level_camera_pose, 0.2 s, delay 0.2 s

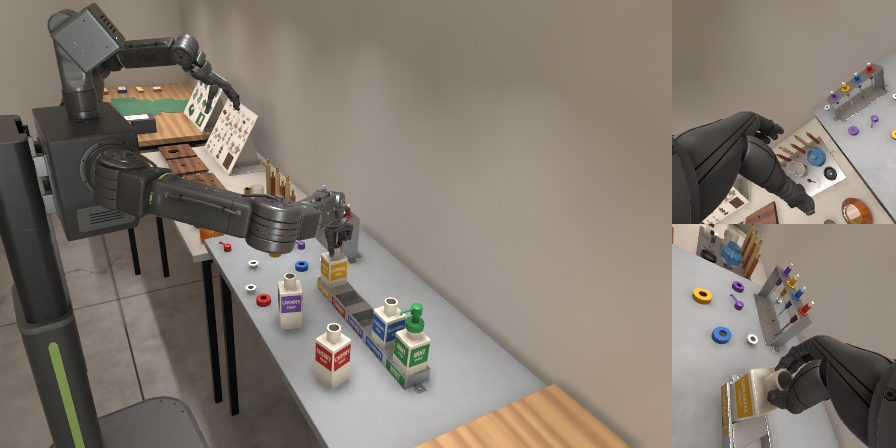R 21 690 1203, 2 100 0, 29 -1 96, 22, tips 13 22 104, 20 56 105, 5 57 105, -8 36 47, -18 35 43. L -335 413 1563, 0 100 0, -84 0 -55, 81, tips 13 10 103, 18 -89 104, 3 -90 105, -11 -90 102, -24 -88 86. Base. Camera 829, 2 45 89, 100 -4 0
R505672551502600500529499596022t500500500i500500500m500500500r500500500l500500500 L416603641500600500416500445081t500500500i500500500m500500500r500500500l500500500 B500500500

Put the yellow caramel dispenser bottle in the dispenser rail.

R505672551501600500529499596027t500497500i500503500m500503500
